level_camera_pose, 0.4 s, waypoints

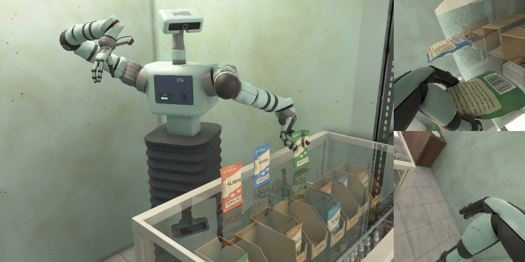R -350 207 1341, 0 100 0, -35 0 -94, 81, tips 13 -10 103, 18 89 104, 3 90 105. L 345 441 1175, 56 44 -70, 78 0 62, 59, tips 13 -2 104, 18 -72 105, 4 -75 105. Camera 530, -1 31 95, 100 3 0
R413552585500600500465500406081t500500500i500500500m500500500 L586610544556544430578500562059t500500500i500500500m500500500

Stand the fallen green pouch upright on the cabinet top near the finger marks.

L586612545559534427578499562055t500498500i500502500
